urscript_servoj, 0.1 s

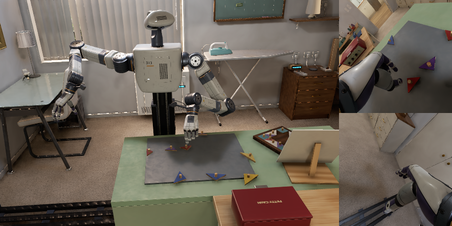R joints 67 119 -84 135 -130 55 -106, 320 -519 1021, 0 0 -100, 77 -64 0, 96, tips 15 -12 123, 21 106 124, 4 106 125, -13 107 122, -28 104 102. L joints 11 34 -27 131 18 -88 34, 448 172 924, 0 0 -100, -99 14 0, 12, tips 15 -28 125, 15 -66 126, 6 -43 74, -10 -40 66, -21 -39 60. Torso joints 757. Base. Camera 1745 164 1684, -91 -6 -42, -4 100 -4
servoj([1.1616, 2.0835, -1.4712, 2.3544, -2.2699, 0.9626, -1.8533]) # right
rq_move(0) # right
set_thumb([0.015, -0.012, 0.123]) # right
set_index([0.021, 0.106, 0.124]) # right
set_middle([0.004, 0.106, 0.125]) # right
set_ring([-0.013, 0.107, 0.122]) # right
set_little([-0.028, 0.104, 0.102]) # right
servoj([0.1903, 0.5855, -0.4653, 2.2874, 0.3195, -1.5419, 0.5883]) # left
rq_move(223) # left
set_thumb([0.015, -0.028, 0.125]) # left
set_index([0.015, -0.066, 0.126]) # left
set_middle([0.006, -0.043, 0.074]) # left
set_ring([-0.010, -0.040, 0.066]) # left
set_little([-0.021, -0.039, 0.060]) # left
set_torso([0.757])
set_base([0.000, 0.000, 0.0000])

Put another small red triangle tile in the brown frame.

servoj([1.1619, 2.0845, -1.4724, 2.3538, -2.2698, 0.9598, -1.8536]) # right
servoj([0.2734, 0.4239, -0.6119, 2.2433, 0.1617, -1.6452, 0.6490]) # left
set_thumb([0.016, -0.027, 0.125]) # left
set_ring([-0.010, -0.040, 0.065]) # left
set_little([-0.021, -0.039, 0.059]) # left
set_base([0.000, 0.000, 0.0003])
